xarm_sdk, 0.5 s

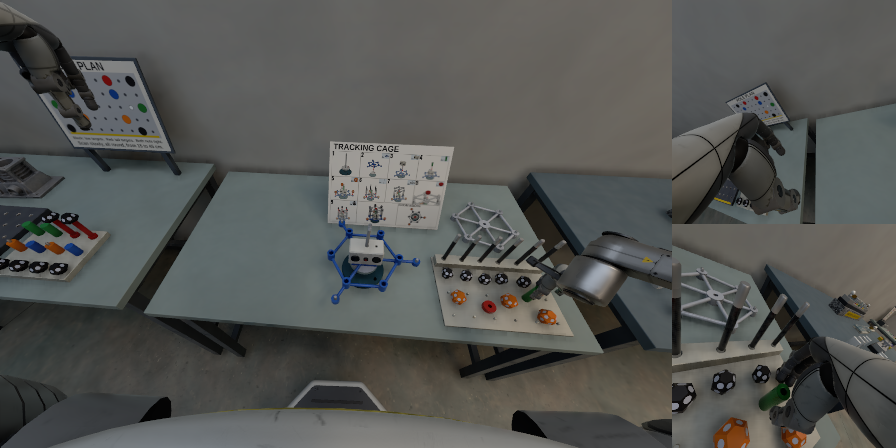R 434 -568 851, 0 0 -100, 60 -80 0, 37, tips 14 24 134, 25 78 135, 7 77 135, -11 44 72. L 503 416 1313, 0 0 -100, -87 -49 0, 35, tips 13 -16 134, 16 -87 136, 7 -47 80, -11 -43 71. Base. Camera 131 1 1485, 64 2 -77, 3 -100 0
right.set_servo_cartesian([433.5, -568.1, 851.1, -179.9, 0.0, 36.6])
right.set_gripper_position(307)
right.move_thumb(14.2, 23.9, 133.8)
right.move_index(25.3, 77.8, 135.3)
right.move_middle(6.5, 77.3, 135.2)
right.move_ring(-10.6, 43.7, 71.6)
left.set_servo_cartesian([502.8, 416.5, 1312.7, -179.9, 0.1, -60.5])
left.set_gripper_position(285)
left.move_thumb(12.9, -15.6, 133.7)
left.move_index(15.8, -86.6, 135.5)
left.move_middle(6.9, -46.7, 79.8)
left.move_ring(-11.1, -43.4, 71.0)
base.move(0.0, 0.0, 0.0)

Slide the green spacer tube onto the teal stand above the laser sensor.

right.set_servo_cartesian([433.3, -568.3, 846.4, -180.0, 0.0, 36.6])
right.set_gripper_position(255)
right.move_thumb(15.2, 27.9, 133.8)
right.move_index(25.3, 74.3, 135.3)
right.move_middle(6.6, 73.3, 135.2)
right.move_ring(-10.6, 43.8, 71.8)
left.set_servo_cartesian([502.7, 416.8, 1312.6, -179.9, 0.0, -60.5])
left.set_gripper_position(286)
left.move_thumb(13.0, -15.3, 133.7)
left.move_index(16.3, -87.0, 135.5)
left.move_middle(6.9, -46.8, 79.7)
left.move_ring(-11.1, -43.6, 70.7)
base.move(0.0, 0.2, 0.0)
